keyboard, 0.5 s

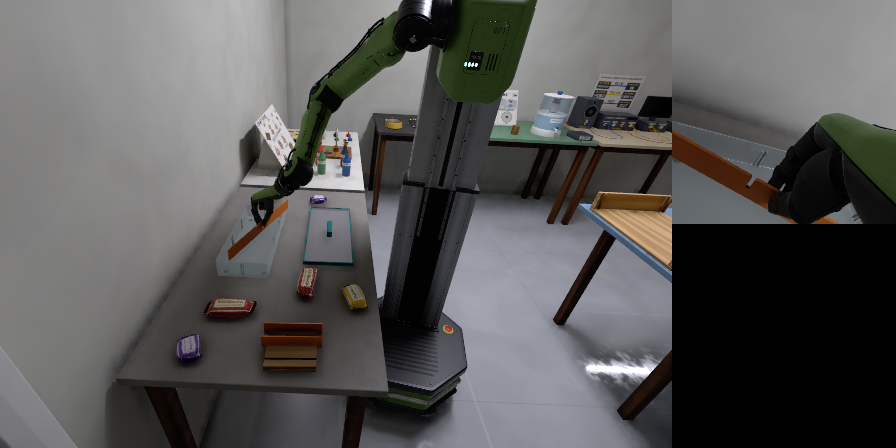R -216 562 907, -12 99 -7, -92 -8 37, 0, tips 16 38 125, 24 53 126, 6 53 126, -10 41 59. Base. Camera 1433, 2 53 85, 100 -5 0

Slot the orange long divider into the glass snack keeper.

> a32 f11 w36 k1 q18 l4
